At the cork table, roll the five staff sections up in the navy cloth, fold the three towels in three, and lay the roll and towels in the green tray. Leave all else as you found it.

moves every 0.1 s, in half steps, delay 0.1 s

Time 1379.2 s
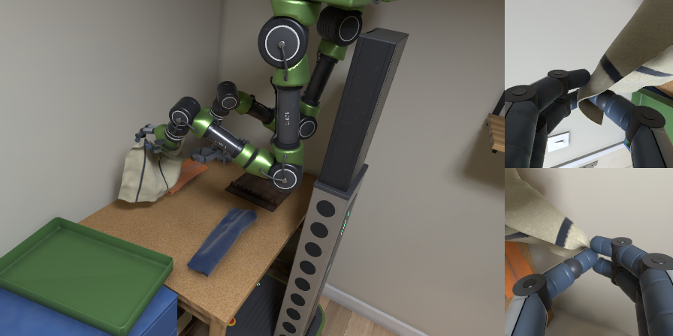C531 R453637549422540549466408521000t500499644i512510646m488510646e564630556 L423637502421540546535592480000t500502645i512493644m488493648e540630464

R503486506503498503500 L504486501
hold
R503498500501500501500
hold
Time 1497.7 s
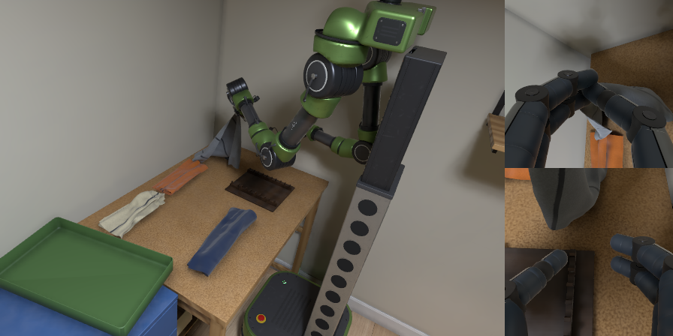C531 R536699615438569538544490589040t500471646i512528646m488528646e636647547 L505653618492555583563567461000t500502644i512500645m488497647e538642509

hold
hold
hold
hold
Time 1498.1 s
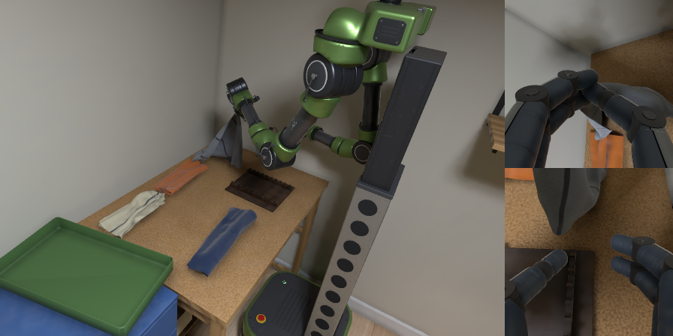C531 R536699615438569538544490589040t500471646i512528646m488528646e636647547 L505653618492555583563567461000t500502644i512500645m488497647e538642509

hold
hold
hold
hold
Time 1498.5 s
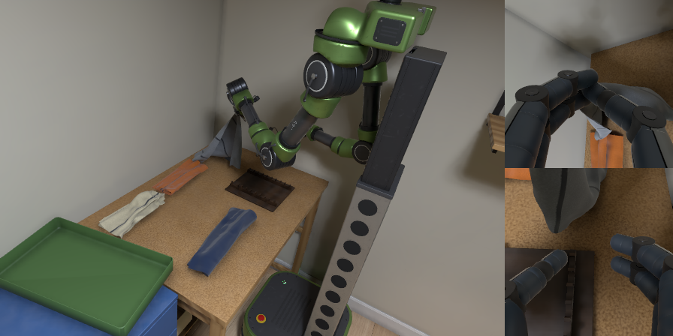C531 R536699615438569538544490589040t500471646i512528646m488528646e636647547 L505653618492555583563567461000t500502644i512500645m488497647e538642509

hold
hold
hold
hold
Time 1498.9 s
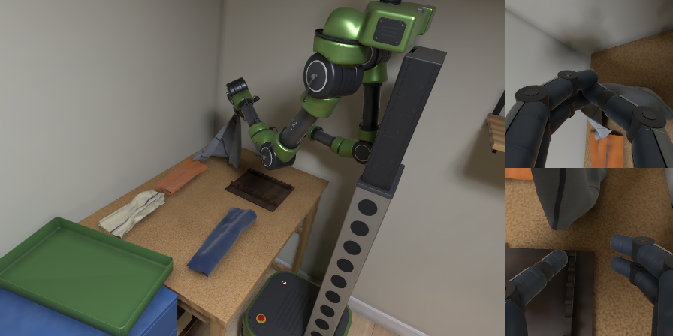C531 R536699615438569538544490589040t500471646i512528646m488528646e636647547 L505653618492555583563567461000t500502644i512500645m488497647e538642509

hold
hold
hold
hold
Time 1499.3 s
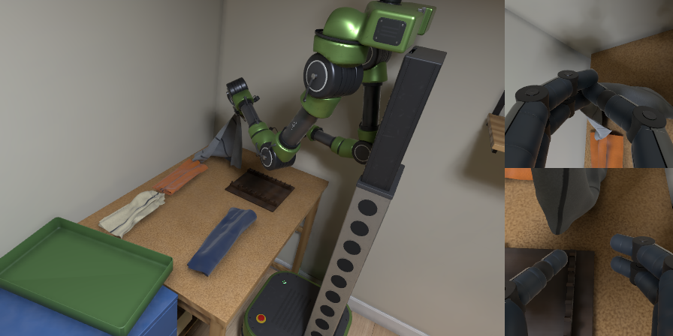C531 R536699615438569538544490589040t500471646i512528646m488528646e636647547 L505653618492555583563567461000t500502644i512500645m488497647e538642509

hold
hold
hold
hold
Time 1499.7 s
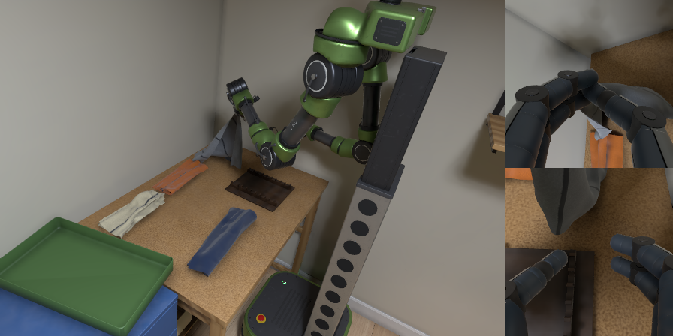C531 R536699615438569538544490589040t500471646i512528646m488528646e636647547 L505653618492555583563567461000t500502644i512500645m488497647e538642509

hold
hold
hold
hold
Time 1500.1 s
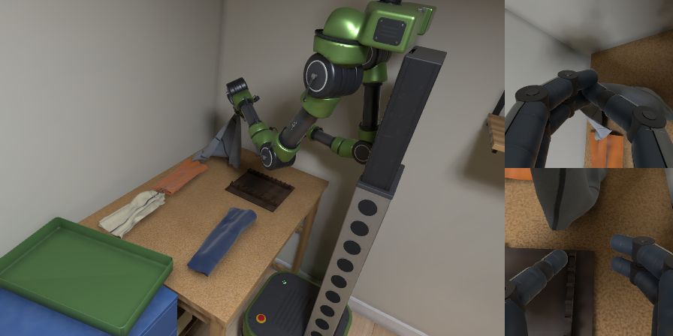C531 R536699615438569538544490589040t500471646i512528646m488528646e636647547 L505653618492555583563567461000t500502644i512500645m488497647e538642509

R496500493t500494500i500506500m500506500
R489502489499502501500t500493500i500507500m500508500
R477506483497506503500
R467510476497508503500t500497500
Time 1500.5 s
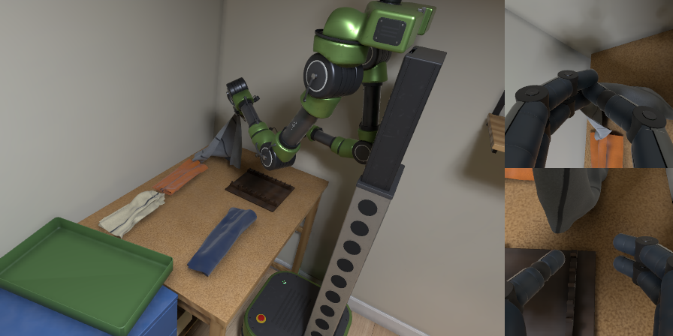C531 R535699615439569538544491589048t500467646i512532646m488532646e636647547 L505653618492555583563567461000t500502644i512500645m488497647e538642509

R457516472494510503500
R452520472494512503500
R452524478493514504500
R452526483494514506500
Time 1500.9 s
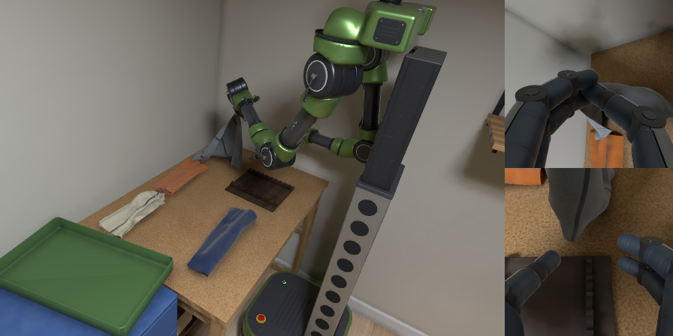C531 R529702611440570539549494587054t500464646i512535646m488536646e638648551 L505653618492555583563567461000t500502644i512500645m488497647e538642509

R455528489494514506500
R456530493496512504500
R459530502496512504500
R463530506496510504500
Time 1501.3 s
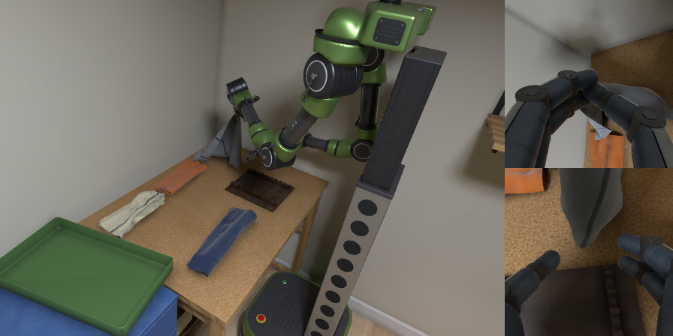C531 R520707609441569542557498582054t500464646i512535646m488536646e635649557 L505653618492555583563567461000t500502644i512500645m488497647e538642509

R466530511
R473528513
R482522513
R489514509
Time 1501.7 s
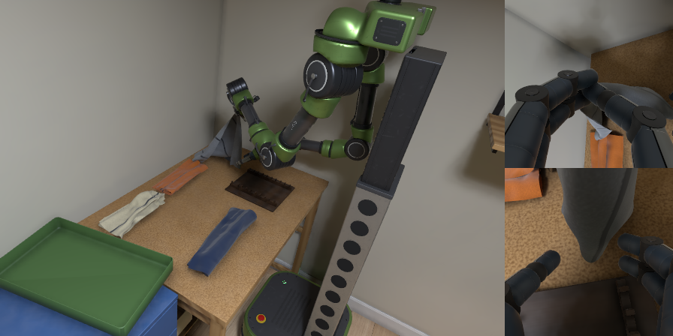C531 R514712611442569543560501580054t500464646i512535646m488536646e630651561 L505653618492555583563567461000t500502644i512500645m488497647e538642509

R494508506
R499502501
hold
hold
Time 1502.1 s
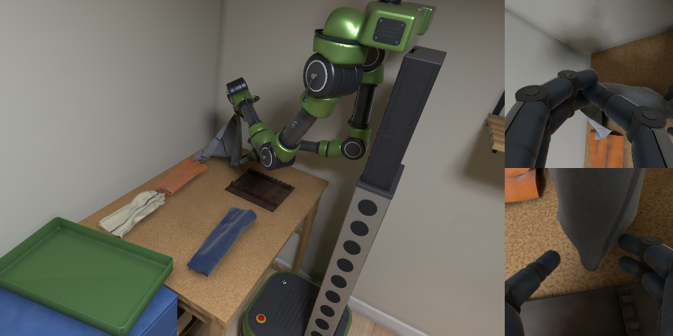C531 R512715612442569543560501580054t500464646i512535646m488536646e628651562 L505653618492555583563567461000t500502644i512500645m488497647e539642509

hold
hold
hold
hold
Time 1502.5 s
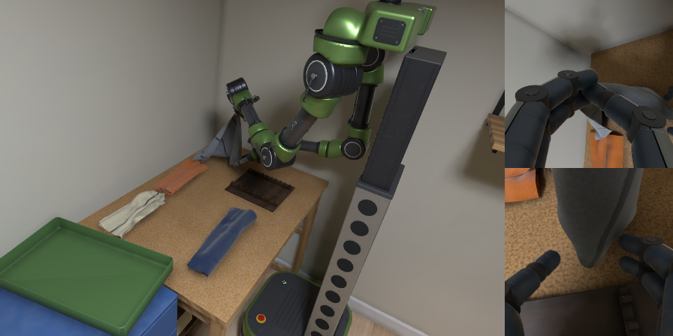C531 R512715612442569543560501580054t500464646i512535646m488536646e628651562 L505653618492555583563567461000t500502644i512500645m488497647e539642509

hold
R499502499t500505500i500496500m500492500
R496504501m500490500
R490512504t500505500i500495500m500495500
R486516509t500505500i500496500m500495500
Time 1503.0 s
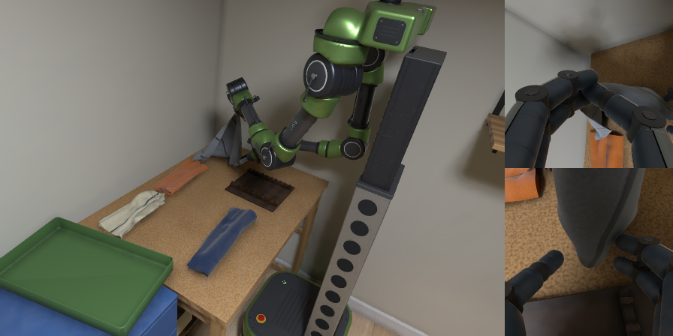C531 R512715613442569543560501580045t500468646i512532646m488529646e627651562 L505653618492555583563567461000t500502644i512500645m488497647e538642509

R483522511t500505500i500496500
R483522511i500496500
R486518509t500506499i500496500m500496500
R490512504t500501500i500498500m500500501
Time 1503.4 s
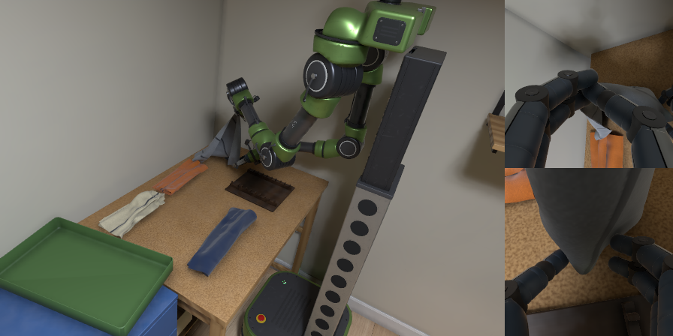C531 R509719615442569543560501580036t500473646i512527646m488525646e623651564 L505653618492555583563567461000t500502644i512500645m488497647e538642509

Rt500504499i500498500m500498500
Rt500507498i500496499m500495498
Rt500506499m500495499
Rt500502500i500498500m500497500
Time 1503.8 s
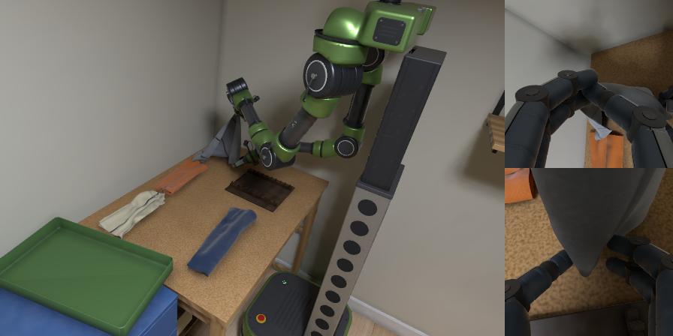C531 R508720615442569543560501580026t500479644i512524646m488522646e621652565 L505653618492555583563567461000t500502644i512500645m488497647e539642509

hold
hold
hold
Rt500504499i500496499m500497499
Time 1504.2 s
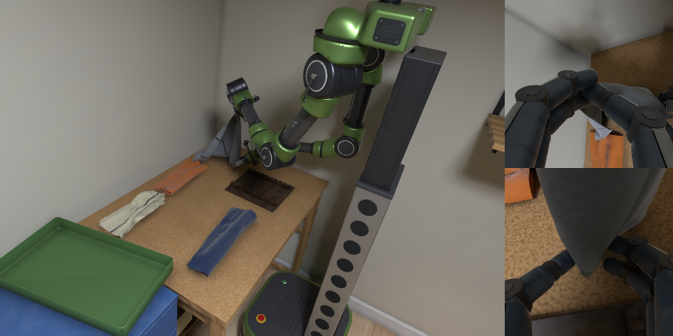C531 R508720615442569543560501580024t500480644i512523646m488520646e621652565 L505653618492555583563567461000t500502644i512500645m488497647e539642509

Rt500512496i500490498m500491497
Rt500519492i500485495m500485495
Rt500518492i500485495m500485495
Rt500512495i500488496m500488496
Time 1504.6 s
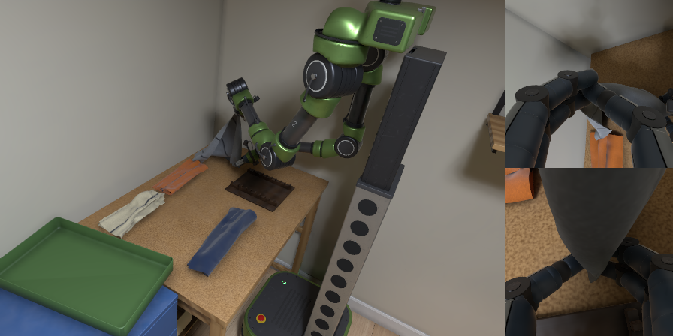C531 R508720615442569543560501580000t500494639i512512643m488510643e621652565 L505653618492555583563567461000t500502644i512500645m488497647e539642509

Rt500509497m500490497
Rt500510497i500491498m500489497
Rt500510496i500491497m500489496
Rt500511495i500490497m500487495
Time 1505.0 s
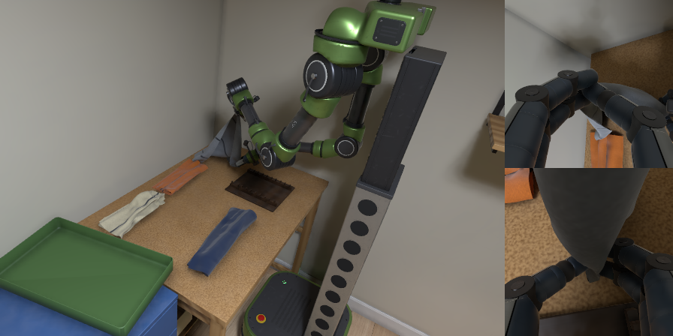C531 R508720615442569543560501580000t500495640i512510644m488510644e621652565 L505653618492555583563567461000t500502644i512500645m488497647e539642509

Rt500512494i500489496
hold
Rm500486494
hold
hold
Rt500513494
hold
Ri500489495
hold
Rm500485494
hold
Ri500488495
Rt500513493
hold
hold
Rt500514493
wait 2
R503498500500498497500m500485493 L501498496
R506496503501496496500 L500498494
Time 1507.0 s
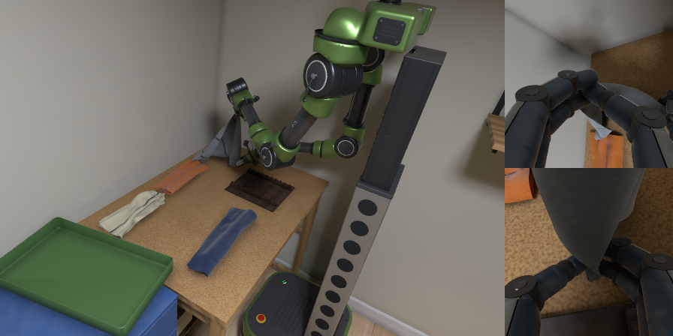C531 R508720615442569543560500580000t500495641i512509644m488509645e621652565 L505653618492555583563567461000t500502644i512500645m488497647e539642509

R507492507504492493500 L497500492
R510490510506486489500 L496502490497498500500
R513486513507482484500 L494506486
R514484517508478483500 L493508484496498499500
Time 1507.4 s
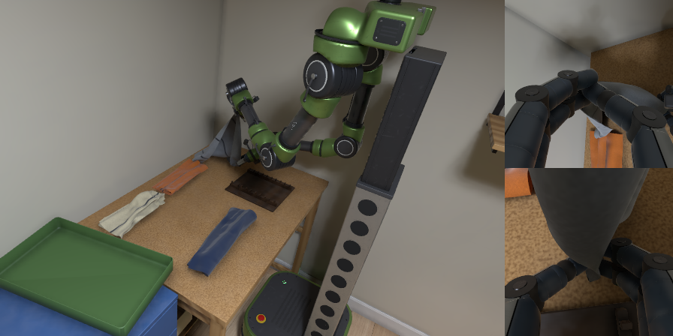C531 R509719617443571541555496583000t500495641i512509644m488509645e621652565 L504654617492556583564567461000t500502644i512500645m488497647e538643509

R517484517510476482500 L491510483
R518486518510476482500 L491510483497498497500
R518486518508476480500 L491512483496498499500
R517488520508476480500i500488495 L490514482
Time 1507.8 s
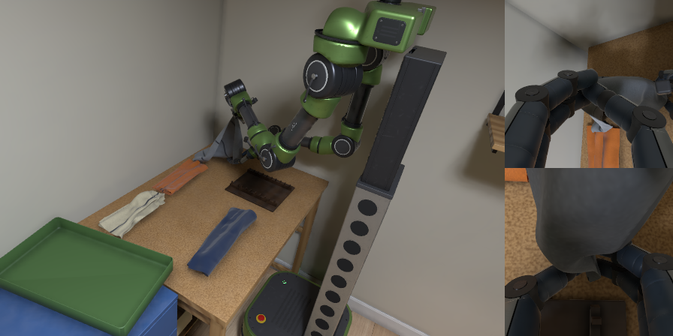C531 R512717620445575537541485590000t500495641i512509644m488509645e618652567 L503656614492558581565565460000t500502644i512500645m488497647e538643507

R517488520508476480500 L490516482497498500500
R517490520510476479500 L491518483496498499500
R517490517510476479500 L493518482
R517490517508478480500 L493518482496498499500
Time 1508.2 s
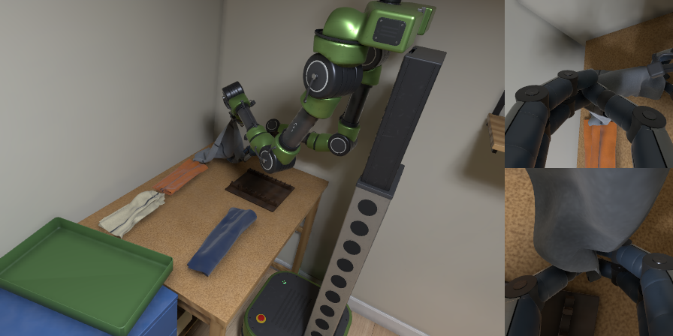C531 R515715623449579534527477594000t500495641i512509644m488509645e616652568 L501659612491559580566564460000t500502644i512500645m488497647e538644506

R517492517510478482500 L491520480
R517492517510476482500 L493520482496498499500
R517496517508476480500m500485493 L493520482
R518496518508476480500 L493520482496498499500
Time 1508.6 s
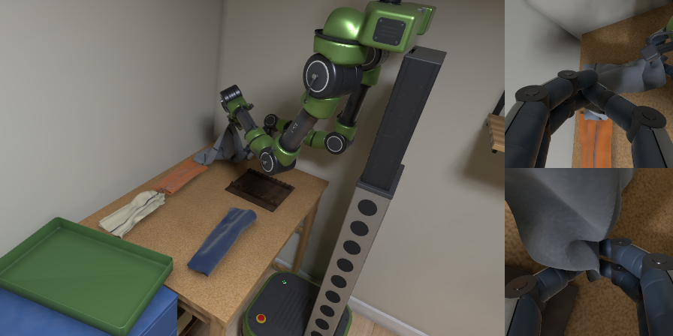C531 R518714627454583531508469595000t500496641i512509645m488509645e612652572 L499663609491562578567562459000t500502644i512500645m488497647e539644504

R518496518506476480500 L493522482496498499500
R518498518503474480500 L491524480496496499500
R517498520500474480500 L491526480496498499500
R518500518498474482500 L491528480496498496500
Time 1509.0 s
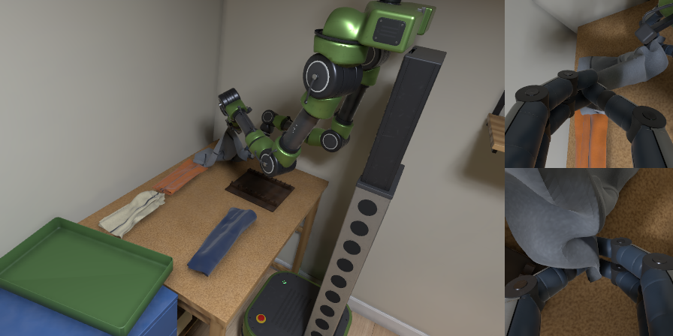C531 R521714630459587527493467594000t500496641i512509645m488509645e609651574 L498666606490563577568561459000t500502644i512500645m488497647e539645503

R518498518498474482500 L491530480496498496500
R518500518498474482500 L494532480494498497500
R517500520500474480500 L494534480496498499500
R518502518500474480500 L493536482496498499500
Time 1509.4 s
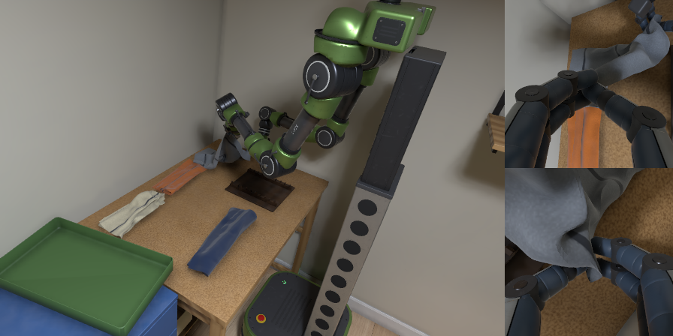C531 R524715633464591520474470592000t500496641i512509645m488509645e604650579 L496672603491566575569558457000t500502644i512500645m488498647e539645501

R518502518500474480500 L491540480496498499500
R518502518500474480500 L491540480494498497500
R520504517503476483500 L493542479494498497500
R520504517504476484500 L493542479494498497500
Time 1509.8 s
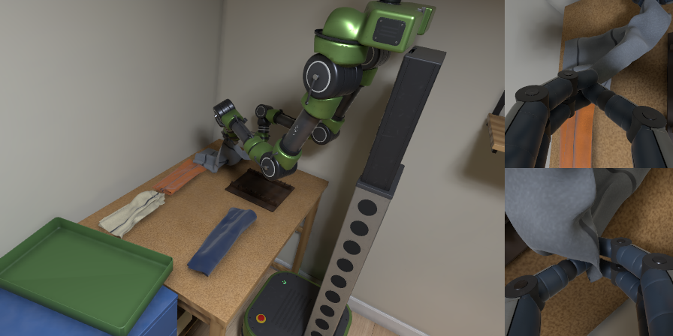C531 R528715637473595515455474585000t500496641i512509645m488509645e598649585 L495680600491568573571555456000t500502644i512500645m488498647e539646499

R518506515506478489500 L494540480
R516504513507480493500 L494536483497498497500
R513504510507486496500 L496526487
R510502504506490497500 L497518489499498499500
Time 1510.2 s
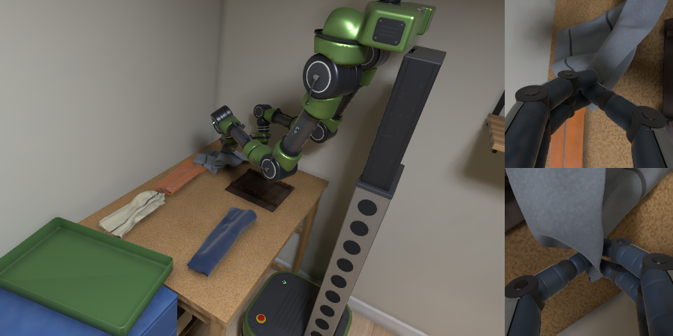C531 R530717639476596515445474579000t500496641i512509645m488509645e597648586 L493686597492570571572554456000t500502644i512500645m488498647e540647498

R506502503
R503500500501498499500
hold
hold
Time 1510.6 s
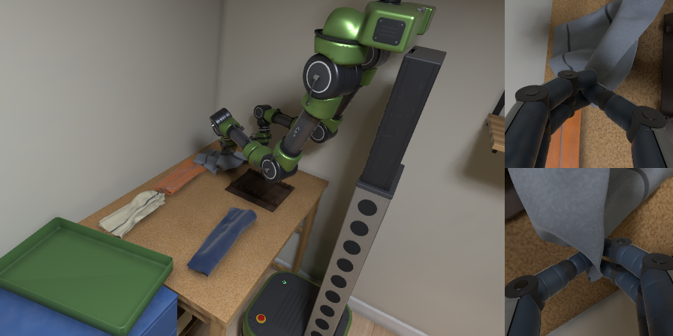C531 R531717640477596516442473577000t500496641i512509645m488509645e597648586 L493688596491570571573553456000t500502644i512500645m488498647e540647497

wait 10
R501502499 L501500499
R501506499497498497500 L500502500
R499514499496496493500 L501506501
R497518500494496492500 L500508503
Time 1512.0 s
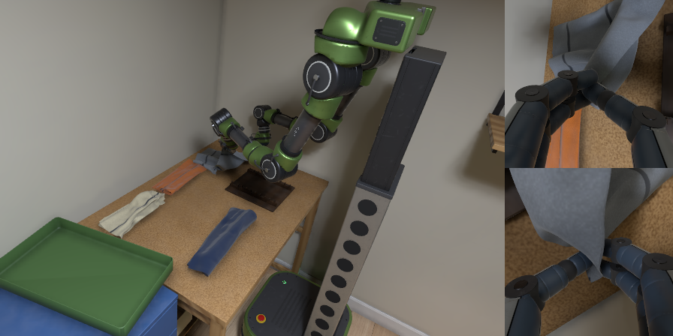C531 R531718640478596515441475577000t500496641i512509645m488509645e596648587 L493688596491570571573553456000t500502644i512500645m488498647e540647498

R496522501494494489500 L500512503
R494520503493494487500 L499512504
R490518504493492487500 L499510504
R484514507493492487500 L499510504
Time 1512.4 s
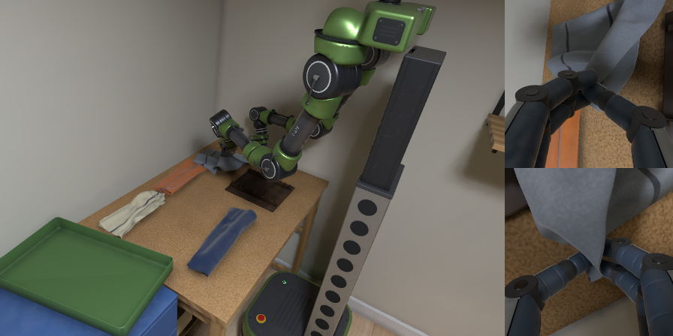C531 R530722641485598510437482575000t500496641i512509645m488509645e590645592 L493691598491570571573553456000t500502644i512500645m488498647e539646498

R480510511493492490500 L499508504
R475506514494492492500 L499508504
R473504516497494494500 L499506504
R473502516499494496500 L499506504
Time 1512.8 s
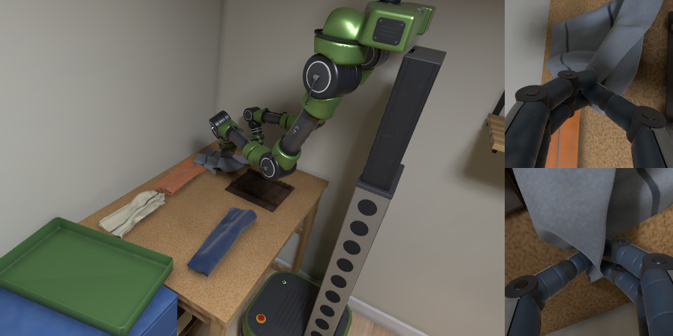C531 R526724643490599506432489573000t500496641i512509645m488509645e582640598 L492692599491570571573553456000t500502644i512500645m488498647e539646499

R480500511500496497500
R487498507
R493498501
Ri500487494
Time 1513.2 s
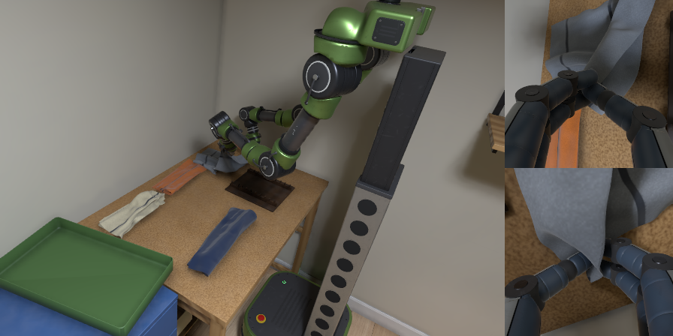C531 R523725645491599506431490572000t500496641i512509645m488509645e578637601 L492693599491570571573553456000t500502644i512500645m488498647e538646500

hold
hold
R501498499
hold
L500500497
hold
L500498497
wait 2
R501494499t500510495i500490496m500488495
R499490499t500497500i500500499m500499498
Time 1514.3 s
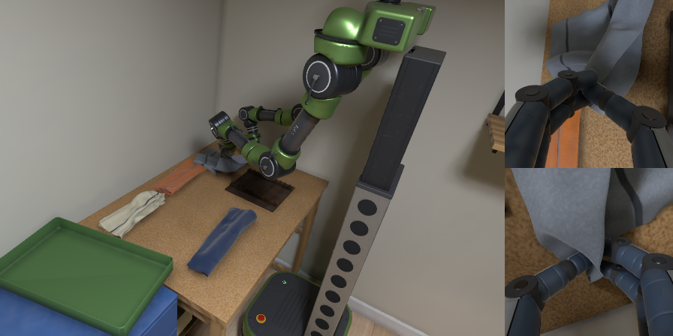C531 R523724645491599506431490572000t500496641i512509645m488509645e578637601 L492693599491570571573553456000t500502644i512500645m488498647e538646500

R497488500501498501500t500483504i500512502m500512501
R497488500t500478504i500516502m500517501
R497488500503500503500t500481504i500515502m500516502
R497486500m500509501
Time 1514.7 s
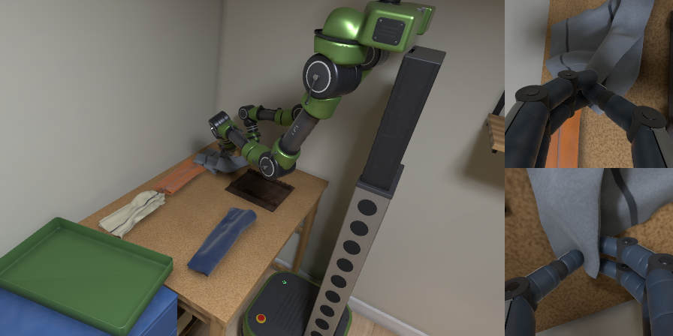C531 R522723645490599506431489571017t500483644i512517646m488517646e578637601 L492693599491570571573553456000t500502644i512500645m488498647e538646500

R497486500t500497500m500503500
R497486500500500503500i500501500
R497486500
R500486500501500504500
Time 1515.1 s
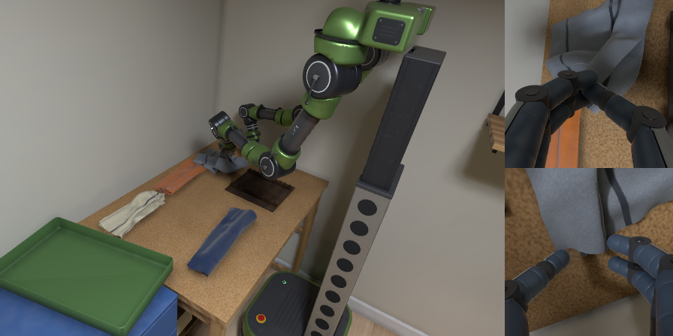C531 R522721646489599507431488571035t500473645i512526647m488525646e578638601 L492693599491570571573553456000t500502644i512500645m488498647e538646500

R503486500504500504500
R507482499506500508500
R516472493511500517500
R524460490517500525500
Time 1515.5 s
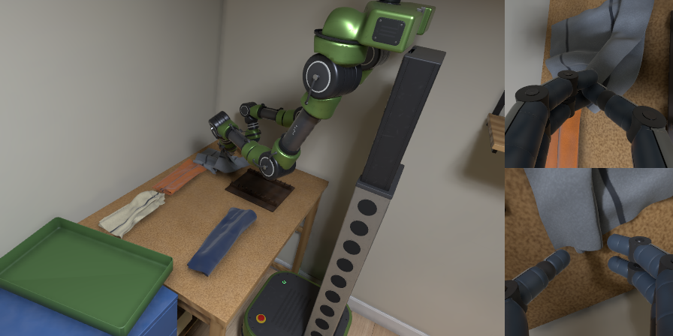C531 R522719646486599508431484571035t500474645i512525647m488525646e581639599 L492693599491570571573553456000t500502644i512500645m488498647e538646500

R537458486519500527500
R542462483516500524500
R547476481514498523500
R549490479514496523500
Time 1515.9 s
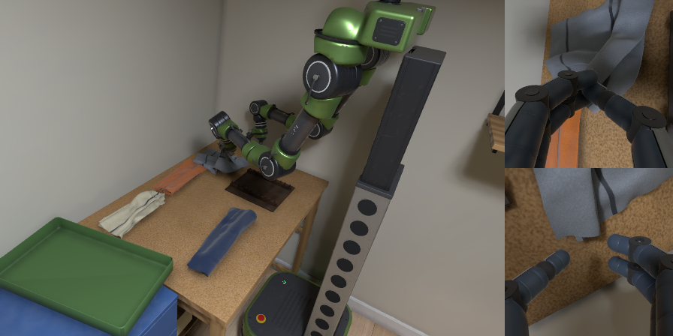C531 R526712645473595518435468569035t500474645i512525647m488525646e594647589 L492693599491570571573553456000t500502644i512500645m488498647e538646500

R549498479516494524500
R548500477514496523500
R538498481513496518500
R528498486509498511500
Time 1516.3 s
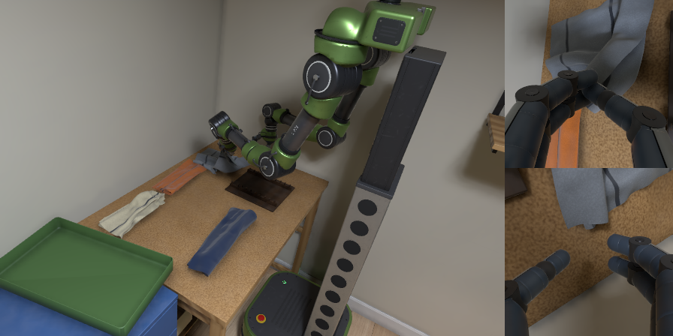C531 R534711641460588524438454564035t500474645i512525647m488525646e607651578 L492693599491570571573553456000t500502644i512500645m488498647e538646500

hold
R506500497503500503500
hold
hold
